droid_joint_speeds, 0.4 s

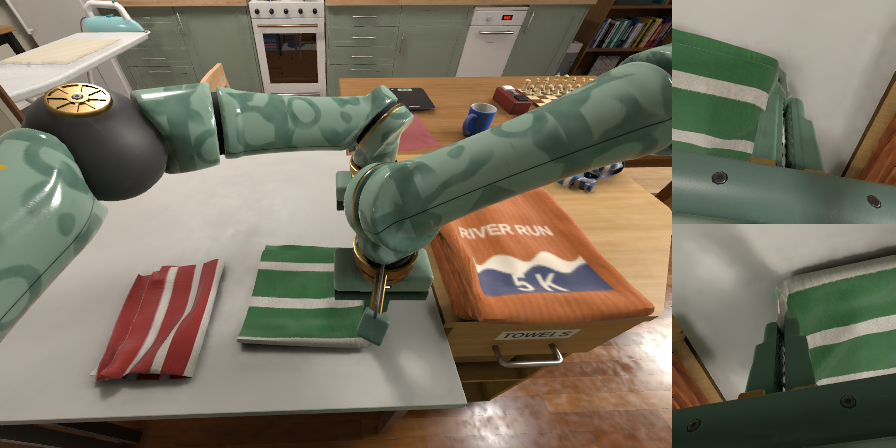R joints 129 19 -115 121 123 -77 118, 407 -54 839, 0 -1 -100, 1 100 -1, 4. L joints 114 -3 -105 67 -105 94 40, 568 -57 842, 2 -1 -100, 2 -100 1, 5. Torso joints 184. Base. Head 0 46. Camera 220 0 1216, 70 0 -72, 0 -100 0

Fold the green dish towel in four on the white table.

[0.06, -0.36, 0.08, -0.29, 0.26, -0.10, 0.04, 0.94, 0.03, 0.41, 0.07, 0.41, 0.00, -0.11, 0.05, 1.00, 0.000, 0.000, 0.000, 0.000, 0.00, 0.00]
